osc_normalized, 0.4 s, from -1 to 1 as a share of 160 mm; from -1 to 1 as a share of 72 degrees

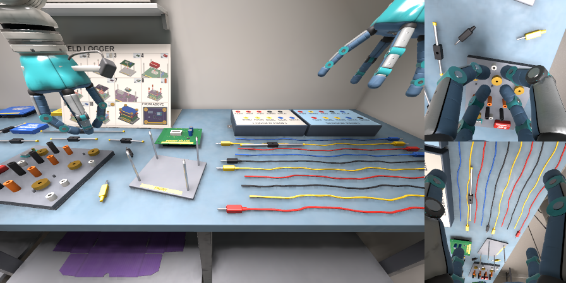R 467 -302 206, -4 18 -98, -83 54 13, 126, tips 0 -73 123, 72 0 123, 0 72 123, -72 0 123. L 425 264 126, 0 1 -100, -66 -75 0, 22, tips 0 18 123, 17 0 123, 0 -17 123, -17 0 123. Base. Head 0 34. Camera 165 0 264, 82 0 -57, 0 -100 0

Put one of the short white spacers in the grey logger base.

[0.000, 0.000, 0.000, 0.000, 0.000, 0.000, -1.00, 0.000, 0.000, 0.000, 0.000, 0.000, 0.000, 0.000, 0.000, 0.000, 0.000, 0.000, 0.000, 0.017, 0.151, -0.057, -0.002, 0.002, 0.160, 0.64, 0.000, 0.000, 0.000, 0.000, 0.000, 0.000, 0.000, 0.000, 0.000, 0.000, 0.000, 0.000, 0.000, 0.000, 0.000, 0.000, 0.000]
